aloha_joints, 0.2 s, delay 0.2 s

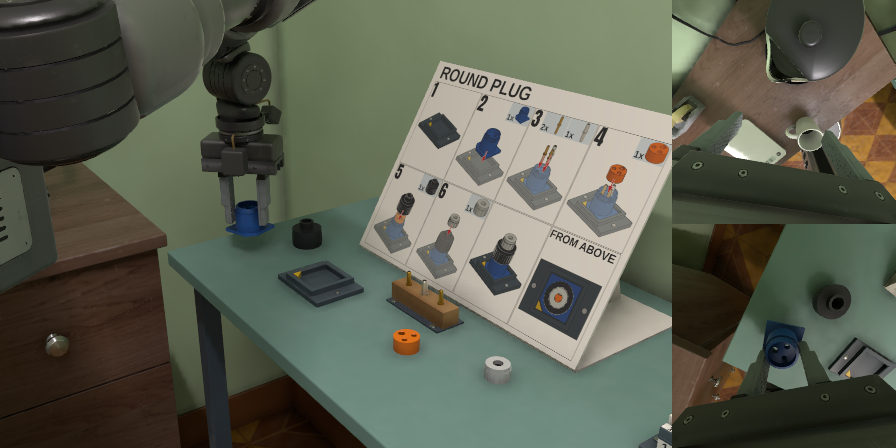R joints 98 0 -121 67 -64 19 -33, 604 -70 60, 0 0 -100, 21 -98 0, 41. L joints -25 138 22 118 -58 31 147, 436 412 276, 0 0 -100, 0 -100 0, 110. Torso joints 688. Base. Camera -327 -656 502, 83 39 -39, 42 -91 -2
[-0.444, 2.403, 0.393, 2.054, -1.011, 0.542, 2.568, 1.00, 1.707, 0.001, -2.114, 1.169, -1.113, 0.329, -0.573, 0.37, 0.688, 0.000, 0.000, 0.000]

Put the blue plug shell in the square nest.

[-0.444, 2.404, 0.393, 2.053, -1.010, 0.542, 2.569, 1.00, 1.734, 0.186, -1.968, 1.379, -1.236, 0.228, 0.083, 0.28, 0.688, 0.000, 0.000, 0.000]
